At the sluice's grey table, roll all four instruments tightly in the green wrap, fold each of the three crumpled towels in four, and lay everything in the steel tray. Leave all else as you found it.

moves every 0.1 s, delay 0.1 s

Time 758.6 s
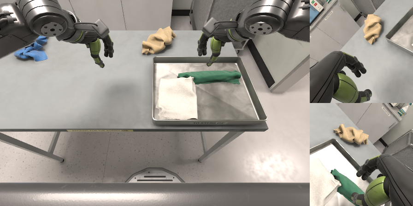C558 R545588348500600500474500597035t515521625i524572625m507572626r490540566l479539560e619537286 L461587348500600500474500403035t515478625i524428626m506428625r490460566l478461559e387554289 E500558

R496501500500501500500
R492503501500502500500
R485508502500503500500
R478512504500505500500
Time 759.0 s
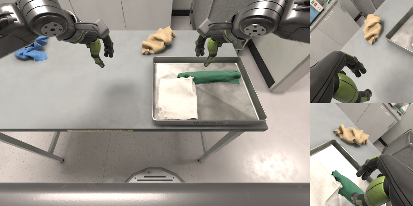C558 R543589349500600500476500597035t515521625i524572625m507572626r490540566l479539560e618537288 L461587348500600500474500403035t515478625i524428626m506428625r490460566l478461559e387554289 E500558

R472515505500506500500
R469516506500507500500
R468518506500507500500
R470520505500507500500e468505524
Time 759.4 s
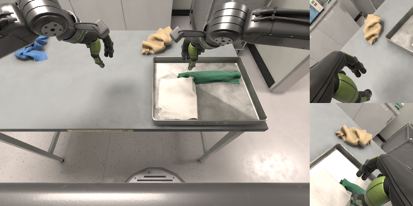C558 R531596352500600500485500599035t515521625i524572625m507572626r490540566l479539560e608539298 L461587348500600500474500403035t515478625i524428626m506428625r490460566l478461559e388554289 E500558

R474522505501507500500
R478524504501506500500
R482525503500505500500
R485525503500504500500
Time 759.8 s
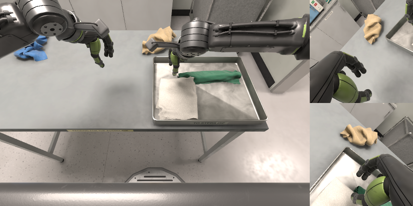C558 R520606354500600500495500600035t515521625i524572625m507572626r490540566l479539560e596542307 L461587348500600500474500403035t515478625i524428626m506428625r490460566l478461559e388554289 E500558

R489522502500503500500
R492518501501503500500
R496514501
R498511500e495505502
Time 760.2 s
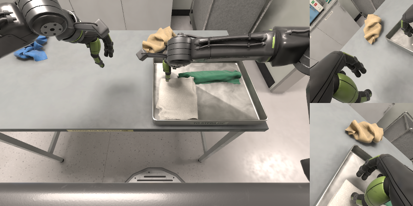C558 R515616355500600500500500600035t515521625i524572625m507572626r490540566l479539560e589548311 L461587348500600500474500403035t515478625i524428626m506428625r490460566l478461559e388554289 E500558

R500509499e498501501
R501508499e500504500
R501506499
R501505499
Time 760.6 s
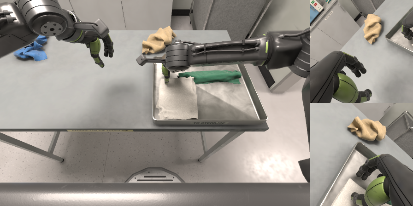C558 R514620355500600500500500600035t515521625i524572625m507572626r490540566l479539560e587550311 L461587348500600500474500403035t515478625i524428626m506428625r490460566l478461559e388553289 E500558

R500504499
R500502499
R501502499
R501503499
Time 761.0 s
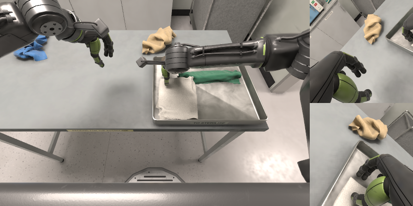C558 R514621355500600500500500600035t515521625i524572625m507572626r490540566l479539560e587552311 L461587348500600500474500403035t515478625i524428626m506428625r490460566l478461559e388553289 E500558

R501503500
R501504499t500501499
hold
hold
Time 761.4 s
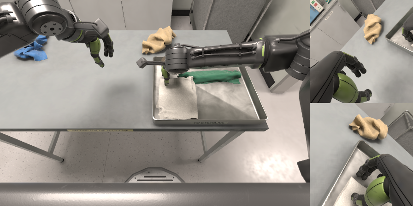C558 R514622356500600500500500600036t515521624i524572625m507572626r490540566l479539560e587552312 L461587348500600500474500403035t515478625i524428626m506428625r490460566l478461559e388553290 E500558

hold
Rt500504501i500495500m500494500
R501503499500500500500
Ri500495500m500494500
Rt501506500i500495500m500494500
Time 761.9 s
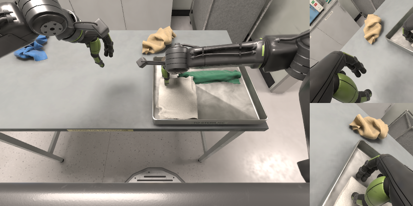C558 R514622356500600500500500600030t514522625i524567625m507567626r490540566l479539560e587552312 L461587348500600500474500403035t515478625i524428626m506428625r490460566l478461559e388554290 E500558

Rt501507500i500495500m500494500
Ri500495500m500494500
Rt501507500i500494500m500494500
Rt500506500i500494500m500494500
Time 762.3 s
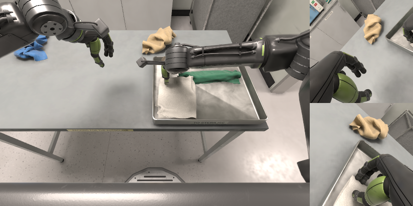C558 R514622356500600500500500600019t515527625i524562626m507560626r490540566l479539560e587552312 L461587349500600500474500403035t515478625i524428626m506428625r490460566l478461559e388554290 E500558

Rt500507500i500494500m500494500
Rt500507499i500494499m500493499
Rt501508499i500494499m500493499
Rt501503499i500494499m500494499
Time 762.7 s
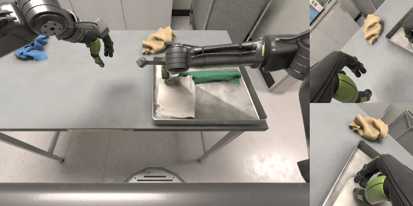C558 R514622356500600500500500600007t514532625i524555625m507553626r490540566l479539560e587552312 L461587349500600500474500403035t515478625i524428626m506428625r490460566l478461559e388554290 E500558

Ri500495500m499494499
Ri499495500m499496500
Ri499496499
Rt502513497i498496498m499494497r500500499l500500499
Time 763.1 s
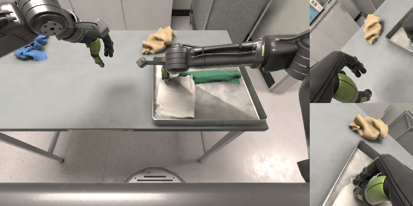C558 R514622356500600500500500600001t514533625i524549625m506549626r490540566l479539560e587552312 L461587348500600500474500403035t515478625i524428626m506428625r490460566l478461559e388554290 E500558

Rt503524492i498493496m499490493r500500497l500500497
Rt504531487i497492496m498486491l501500497
Ri497492496r500500497
Rr500500497l501501498
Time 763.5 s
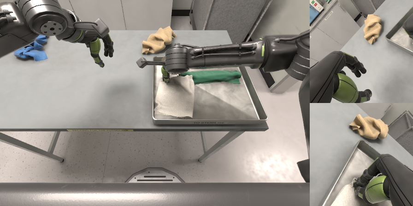C558 R514622356500600500500500600000t514537624i521543623m506548625r490540563l479539557e587553312 L461587348500600500474500403035t515478625i524428626m506428625r490460566l478461559e388554290 E500558

Rm498486492l501500498
Rt504529488r500500497l500500498
Rl500500498
Rr500501497l500500498
Rt505529487l500501498
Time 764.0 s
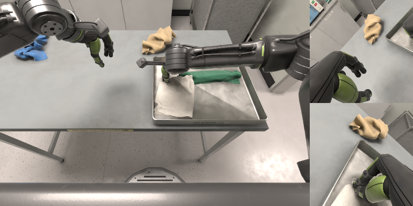C558 R514622356500600500500500600000t514538624i523541622m506548626r490540559l479540554e587553312 L461587348500600500474500403035t515478625i524428626m506428625r490460566l478461559e388554290 E500558

Rm498485491r500501498l500501498
hold
Rr499501499l500501499
hold
Rr500501499l500501499
Rr500502499
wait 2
R502502499
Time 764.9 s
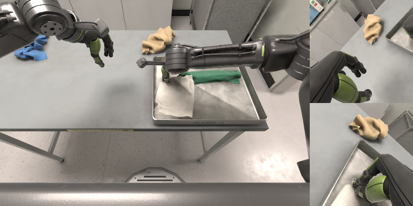C558 R514622356500600500500500600000t514538624i523541622m507548626r490543556l478542551e587553312 L461587348500600500474500403035t515478625i524428626m506428625r490460566l478461559e388554290 E500558

R502500498
R502498497
R502494497
R502491497
R502489496
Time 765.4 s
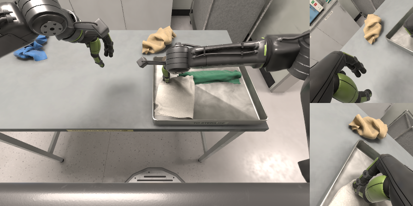C558 R515621355500600500500500600000t514538624i523541622m507548626r490543556l478542551e587552311 L461587348500600499474500403035t515478625i524428626m506428625r490460566l478461559e388553289 E500558

R503487496
R505486497
R507486497e507489497
R508485497
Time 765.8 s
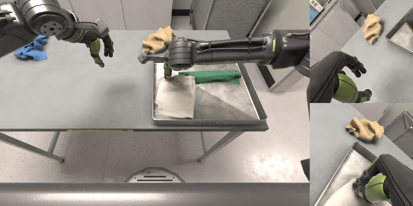C558 R516616354500600500500500600000t514538624i523541622m507548626r490543556l478542551e589550310 L461587348500600500474500403035t515478625i524428626m506428625r490460566l478461559e388553289 E500558

R509483498
R509484498
R508484498
R507487498
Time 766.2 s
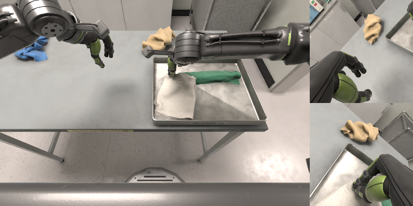C558 R519611353500600500500500600000t514538624i523541622m507548626r490543556l478542551e593546308 L461588348500600500474500403035t515478625i524428626m506428625r490460566l478461559e388554289 E500558

R505490498
R503494498
R502497499
hold
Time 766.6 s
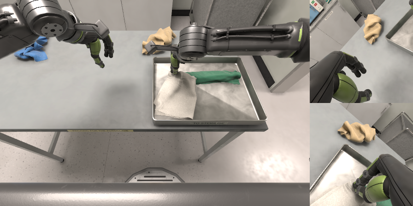C558 R521607353500600500500500600000t514538624i523541622m507548626r490543556l478542551e595544307 L461588348500600500474500403035t515478625i524428626m506428625r490460566l478461559e388554289 E500558

hold
hold
hold
R501499499
R502499499
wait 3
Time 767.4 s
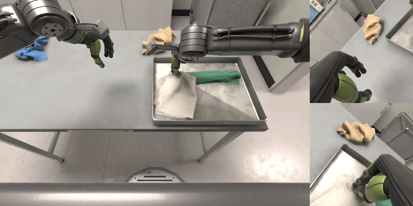C558 R522607353500600500500500600000t514538624i523541622m507548626r490543556l478542551e596544307 L461588348500600500474500403035t515478625i524428626m506428625r490460566l478461559e388554289 E500558

R500501499
R498503500
R496506501
R495508502
R494511503
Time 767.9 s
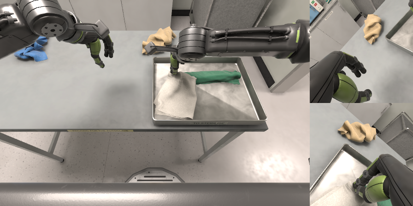C558 R521608353500600500500500600000t514538624i523541622m507548626r490543556l478542551e595545308 L461588348500600500474500403035t515478625i524428626m506428625r490460566l478461559e388554289 E500558

R493512504
R494513503e492505504
R494513502
R494512501
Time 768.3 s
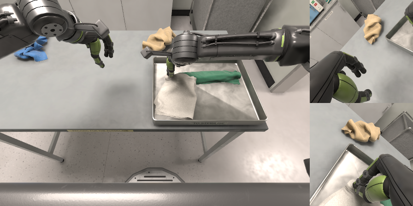C558 R518613355500600500500500600000t514538624i523541622m507548626r490543556l478542551e591547309 L461587348500600500474500403035t515478625i524428626m506428625r490460566l478461559e388554289 E500558

R495511501
R496510501
R497508501
R498506500
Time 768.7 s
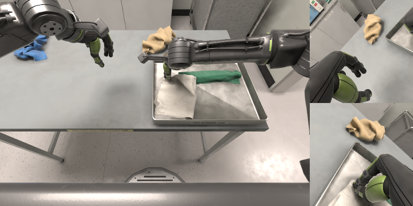C558 R515618356500600500500500600000t514538624i523541622m507548626r490543556l478542551e588550311 L461587348500600500474500403035t515478625i524428626m506428625r490460566l478461559e388553289 E500558

R499504499
R500501499
hold
hold
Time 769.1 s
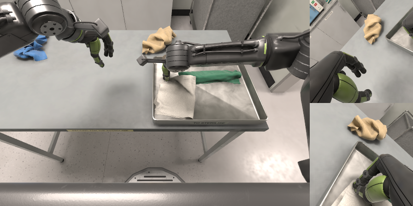C558 R515621356500600500500500600000t514538624i523541622m507548626r490543556l478542551e587551311 L461587348500600500474500403035t515478625i524428626m506428625r490460566l478461559e388553289 E500558

R501496499
R502494498
R502489496
R503485495
R504482495
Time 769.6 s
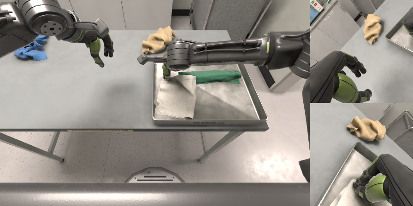C558 R515618355500600500500500600000t514538624i523541622m507548626r490543556l478542551e588550311 L461587348500600500474500403035t515478625i524428626m506428625r490460566l478461559e388553289 E500558

R505480494e506488497
R505478493e506486497
R504478493e505487497
R504478494e504486497
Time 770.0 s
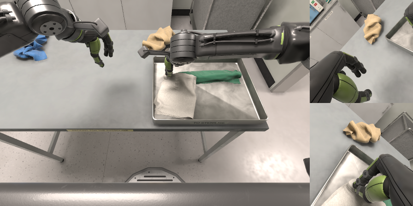C558 R517610353500600500500500600000t514538624i523542622m507548626r490543556l478542551e591546310 L461587348500600499474500403035t515478625i524428626m506428625r490460566l478461559e388553289 E500558

R505478493
R504474492
R504473491
R505472491
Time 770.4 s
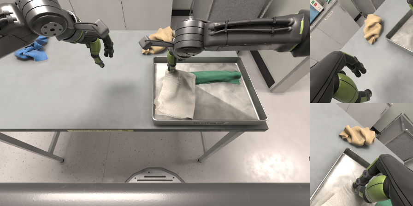C558 R518601351500600500500500600000t514538624i523542622m507548626r490543556l478542551e593540308 L461587348500600500474500403035t515478625i524428626m506428625r490460566l478461559e388554289 E500558

R504471492
R504470492
R505470491
R505470491e505483493
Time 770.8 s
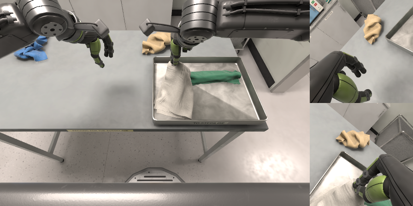C558 R520589348500600500500500600000t514538624i523542622m507548626r490543556l478542551e596534305 L461587348500600500474500403035t515478625i524428626m506428625r490460566l478461559e388554289 E500558

R505470491e504481492
R504469491
R504469491
R504469492
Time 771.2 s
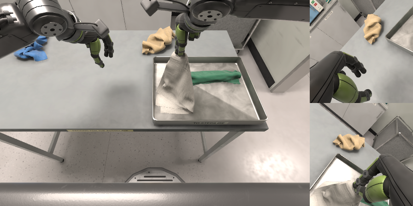C558 R522576344500600500500500600000t514538624i523542622m507548626r490543556l478542551e598527302 L461587348500600499474500403035t515478625i524428626m506428625r490460566l478461559e388554289 E500558

R504469494
R503468495
R502467495
R502467495500500501500 L500499499
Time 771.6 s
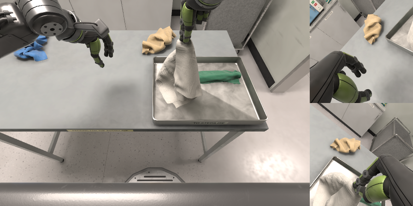C558 R523564342501600500500500600000t514538624i523542622m507548626r490543556l478542551e599521299 L461587348500600500474500403035t515478625i524428626m506428625r490460566l478461559e388554289 E500558

R502467495e499485493
R503467496
R502467496
R502467496
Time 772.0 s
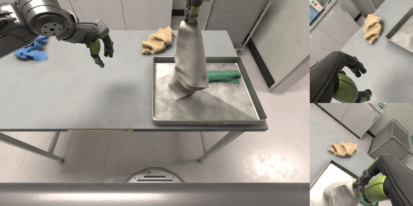C558 R524548340500600500500500600000t514538624i523542622m507548626r490543556l478542551e598515297 L461587348500600500474500403035t515478625i524428626m506428625r490460566l478461559e388554289 E500558

R502466496
R503467496
R503468496
R502471496e494486494
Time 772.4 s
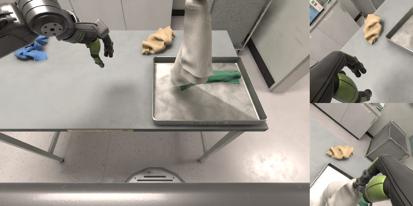C558 R525534339500600500500500600000t514538624i523542622m507548626r490543556l478542551e596509294 L461587348500600500474500403035t515478625i524428626m506428625r490460566l478461559e388554289 E500558

R501475496
R502482497
R501489498500499500500
R501495499
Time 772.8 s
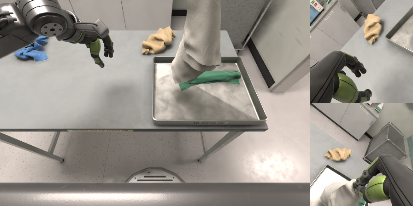C558 R525524338500600500501500600000t514538624i523542622m507548626r490543556l478542551e594505292 L461587348500600500474500403035t515478625i524428626m506428625r490460566l478461559e388554289 E500558

R501498499
hold
hold
hold
